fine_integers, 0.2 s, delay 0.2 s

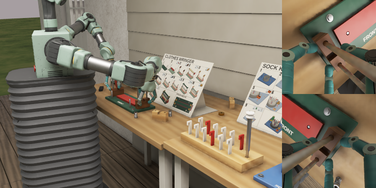R 466 -99 58, -11 41 -91, 23 -87 -42, 50, tips 0 -33 146, 29 16 147, -29 17 147. L 384 208 63, 11 -41 -90, 24 -87 43, 51, tips 0 34 147, 29 -17 146, -29 -17 147. Base. Camera 6 -1634 566, 27 92 -28, 96 -29 -3
46636,-9925,5820,-26834,-3524,749,5045,0,-3325,14646,2861,1635,14659,-2898,1675,14678,38428,20798,6259,26799,3564,782,5083,0,3352,14655,2902,-1653,14631,-2878,-1682,14658,0,0,0

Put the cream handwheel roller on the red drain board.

46904,-10908,16486,-27271,-3559,725,5067,0,-3387,14604,2846,1634,14665,-2953,1663,14677,36174,25874,15232,27157,3623,777,5275,0,3392,14653,3001,-1754,14631,-2977,-1682,14657,-12,-7,3
